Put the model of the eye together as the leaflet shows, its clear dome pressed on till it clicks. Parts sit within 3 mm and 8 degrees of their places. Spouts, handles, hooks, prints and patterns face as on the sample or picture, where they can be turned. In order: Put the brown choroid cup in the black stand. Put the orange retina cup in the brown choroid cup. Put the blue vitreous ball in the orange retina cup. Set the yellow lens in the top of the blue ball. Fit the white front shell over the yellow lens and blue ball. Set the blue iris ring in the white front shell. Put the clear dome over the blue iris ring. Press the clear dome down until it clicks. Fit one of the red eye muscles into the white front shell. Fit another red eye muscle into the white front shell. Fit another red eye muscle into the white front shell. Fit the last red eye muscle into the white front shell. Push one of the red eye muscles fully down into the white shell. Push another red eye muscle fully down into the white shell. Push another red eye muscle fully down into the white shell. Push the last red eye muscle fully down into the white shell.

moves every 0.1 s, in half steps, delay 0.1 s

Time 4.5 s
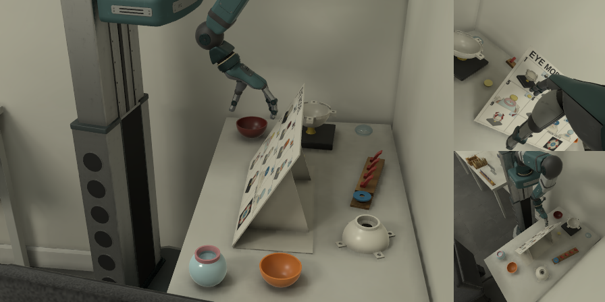C528 R513670629500600500594500467096t515488623i521606624m504606625e524540621

hold
B500500502
B499500509
B498500519
B497500528
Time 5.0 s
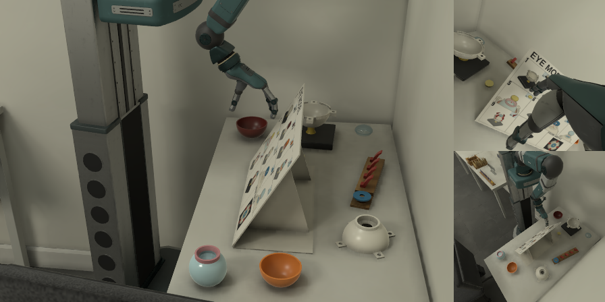C528 R513670632500600501595500469096t515488623i521606624m504606625e525540624

B497500536
B496500545
B495500552
R499500502 B494500559
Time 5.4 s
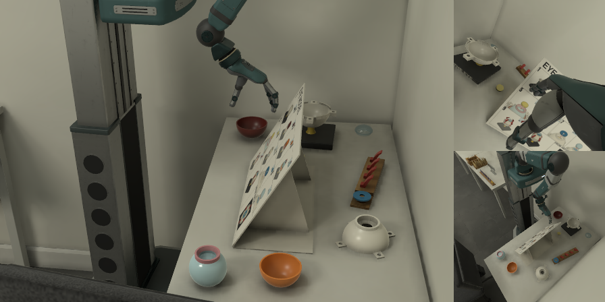C528 R513670645500600501599500484096t515488623i521606624m504606625e526540637

B494500565
B493500571
R501500501 B493499574
B492499578
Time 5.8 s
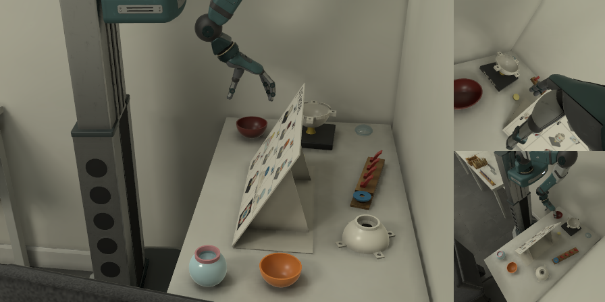C528 R510670663500600501600500506096t515488623i521606624m504606625e525540657

B492499580
B492499581
B492499582
B492499581
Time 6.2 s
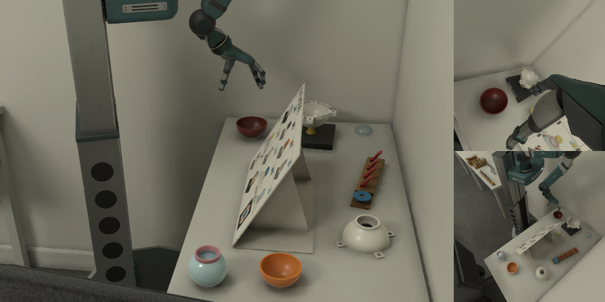C528 R503670681500600501596500527096t515488623i521606624m504606625e517540681

B493499579
B493499576
B493499572
B493499567
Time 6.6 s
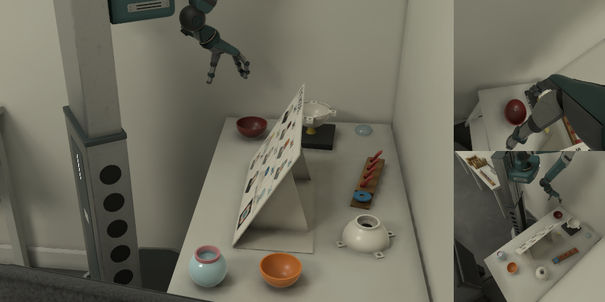C528 R492670697500600501587500549096t515488623i521606624m504606625e506540700

B494499562
B495499555
B496499547
B496500540
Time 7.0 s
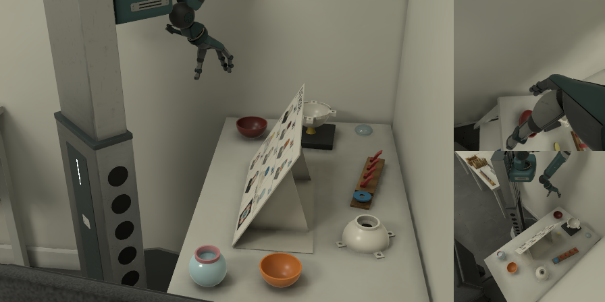C528 R481670707500600501578500563096t515488623i521606624m504606625e494540713

R500500498 B497500532
B498500523
B499500514
R502500500 B499500506
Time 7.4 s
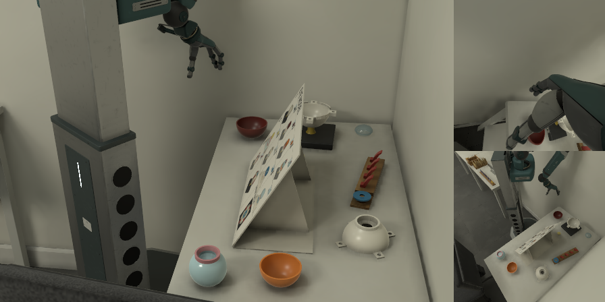C528 R476670710500600500573500568096t515488623i521606624m504606625e489540717

B493500501
B481500499
B467500499
B456500498
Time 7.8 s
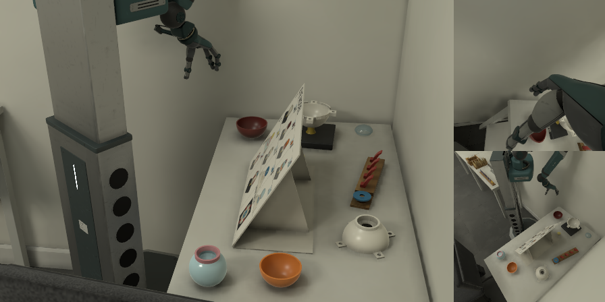C528 R471670706499600500573500569096t515488623i521606624m504606625e483540712

B447500498
B441500498
B437500499
B436500499
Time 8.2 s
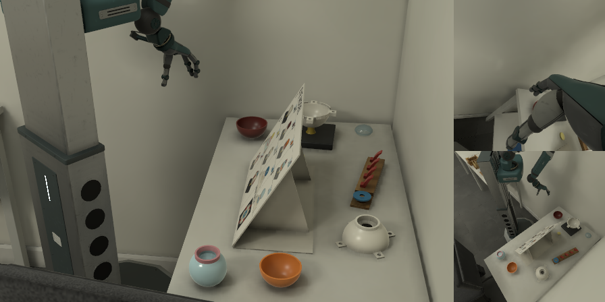C528 R453670689500600500573500569096t515488623i521606624m504606625e465540695

B439500500
B444500500
B451500500
B461500500
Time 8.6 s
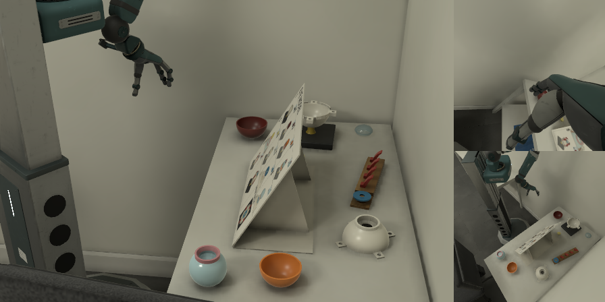C528 R434670671500600501573500569096t515488623i521606624m504606625e447540678

B472500500
B485500500
hold
hold
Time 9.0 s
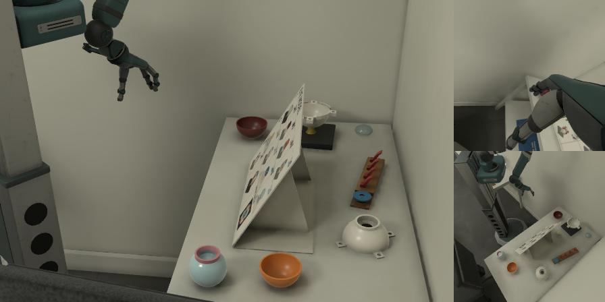C528 R429670666500600501573500568096t515488623i521606624m504606625e442540673

hold
hold
hold
hold
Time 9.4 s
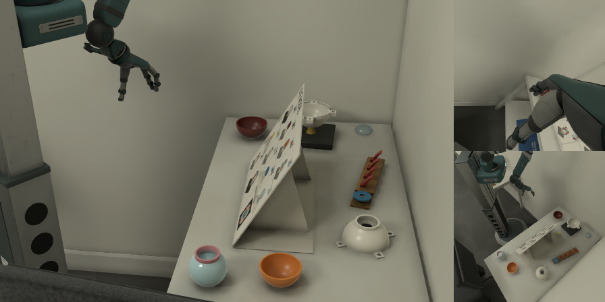C528 R429670666500600500573500568096t515488623i521606624m504606625e442540673

hold
hold
hold
Rt500499500i500502500
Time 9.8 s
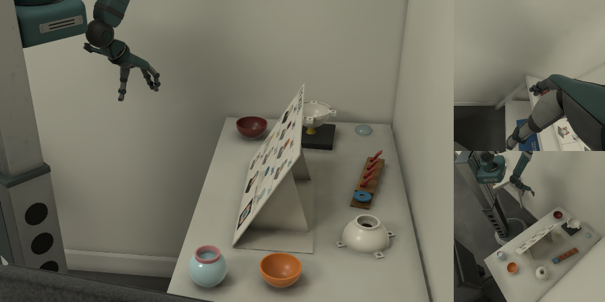C528 R429670666500600500573500569096t515488623i521606624m504606625e441540673

Rt500493497i500508496m500504498
Rt500485492i500517490m500513492
Rt501480487i500520487m500517488
Rt501483487i500519486m500518487
Rt500490491i500512489m500513490
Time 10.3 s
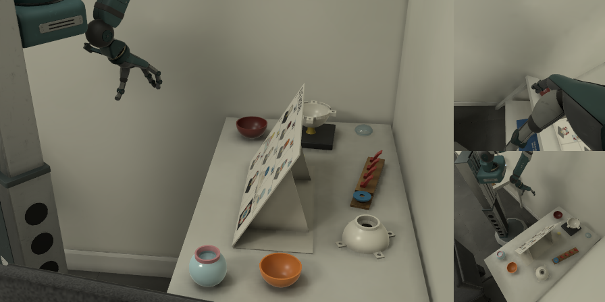C528 R429670666500600500573500569096t516468611i521625613m504623614e441540673

Rt498496495i500505494
Rt497499498
Rt500499499
R502498500t501507507i500487510m500487510
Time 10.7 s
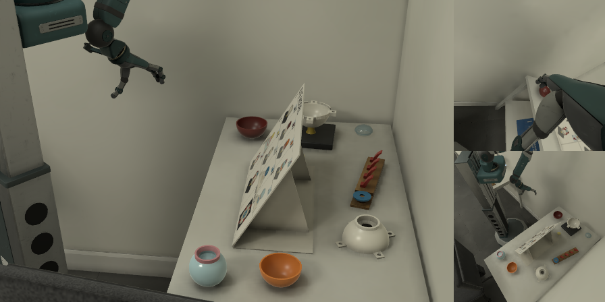C528 R429670666500600500573500569096t514464607i521630607m504631608e441540673

R506494502t502512509m500487510
R527492508500504500500t501511509i500487510m500487510
R559494517500510500500t500508506i500494504m500495504
R586500527500514500500t500505503i500496503m500496503
